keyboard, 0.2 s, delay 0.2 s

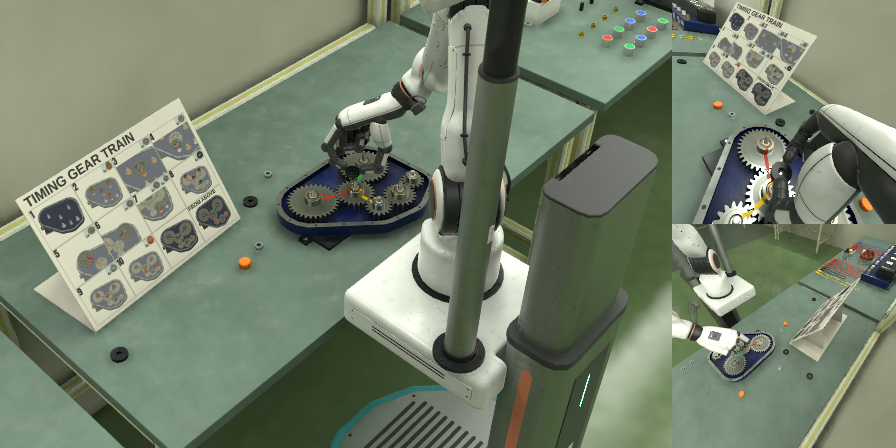R 36 1225 1527, -15 95 -27, -97 -9 22, 13, tips 24 42 155, 25 89 157, 9 64 89, -15 61 80, -32 59 72. Base. Camera 1322, 0 67 74, 100 0 0

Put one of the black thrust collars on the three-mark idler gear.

> d1 f1 x13 thumb 0 -5 2 index -1 5 2 ring -1 1 -1
